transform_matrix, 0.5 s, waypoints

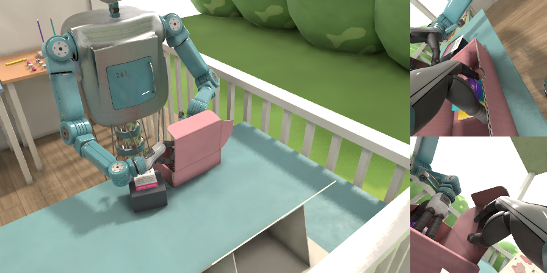R 482 -20 886, 15 85 -50, 8 49 87, 30, tips 15 24 124, 21 70 126, 4 70 125. L 392 45 776, 1 -2 -100, -31 95 -2, 96, tips 15 8 123, 21 -106 124, 4 -106 125. Base. Camera 1355 -551 1628, -67 50 -55, 61 79 -2
right matrix: -0.985 0.083 0.151 0.482 0.173 0.492 0.853 -0.020 -0.003 0.867 -0.499 0.886; gripper: 0.030; thumb: 0.015 0.024 0.124; index: 0.021 0.070 0.126; middle: 0.004 0.070 0.125
left matrix: -0.951 -0.308 0.011 0.392 -0.308 0.951 -0.016 0.045 -0.006 -0.019 -1.000 0.776; gripper: 0.096; thumb: 0.015 0.008 0.123; index: 0.021 -0.106 0.124; middle: 0.004 -0.106 0.125
base: 0.000 0.000 0.000

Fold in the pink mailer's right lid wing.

right matrix: -0.985 0.084 0.152 0.483 0.174 0.493 0.852 -0.020 -0.003 0.866 -0.500 0.885; gripper: 0.032; thumb: 0.015 0.025 0.124; middle: 0.003 0.072 0.126
left matrix: -0.951 -0.310 -0.004 0.390 -0.310 0.951 0.005 0.048 0.002 0.006 -1.000 0.769; thumb: 0.016 0.008 0.123; middle: 0.004 -0.103 0.126
